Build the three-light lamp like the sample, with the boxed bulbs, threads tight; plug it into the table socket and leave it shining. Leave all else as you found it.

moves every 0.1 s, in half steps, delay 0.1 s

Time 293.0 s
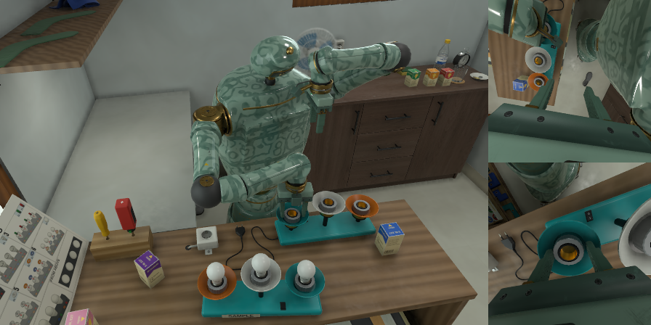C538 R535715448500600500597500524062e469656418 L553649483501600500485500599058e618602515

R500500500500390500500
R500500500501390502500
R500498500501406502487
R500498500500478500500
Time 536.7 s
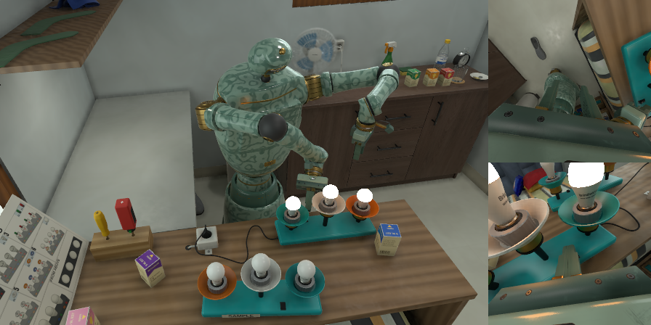C538 R552720465478549415403501526009e520642485 L606703514500600500444500417040e642644577

R499434564
R483424551e490442521
R478432536e484448513
R479450524e488462511
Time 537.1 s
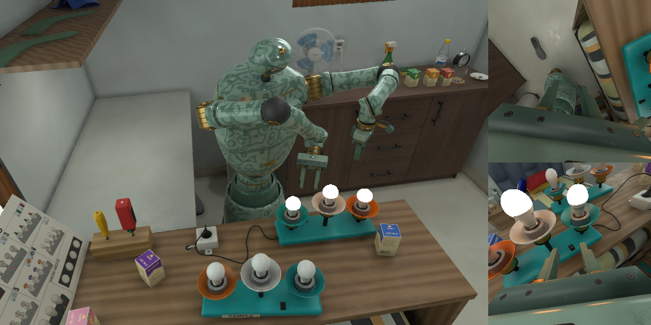C538 R551705478478549415403501525040e519631490 L606703514500600500444500417040e642644577

R488474513e491478505
Re498496501
hold
hold
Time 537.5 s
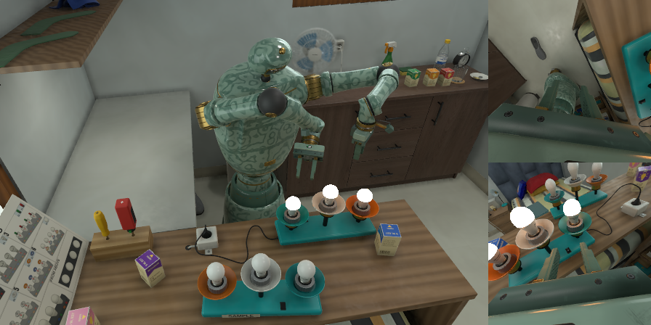C538 R549701480478549415403501525040e518628491 L606703514500600500444500417040e642644577

R498498501
hold
hold
hold
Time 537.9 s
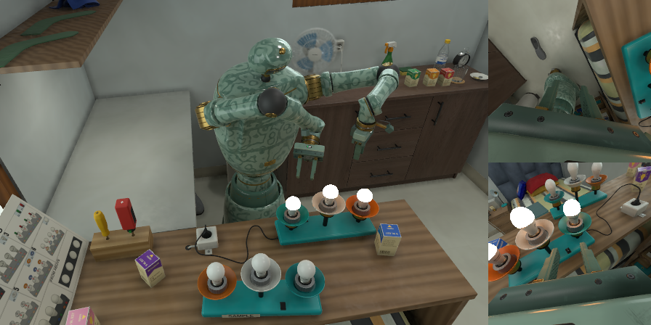C538 R548701480478549415403501526040e518628491 L606703514500600500444500417040e642644577

hold
hold
hold
hold
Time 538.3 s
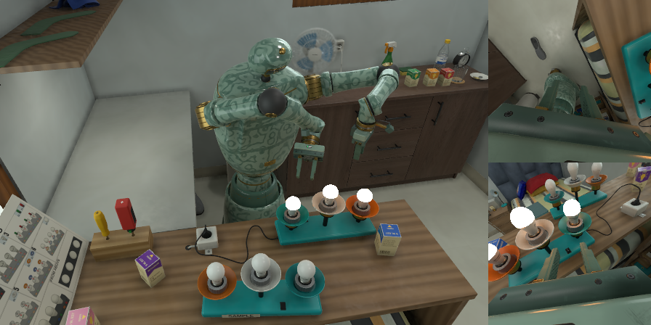C538 R548701480478549415403501526040e517628491 L606703514500600500444500417040e642644577

done
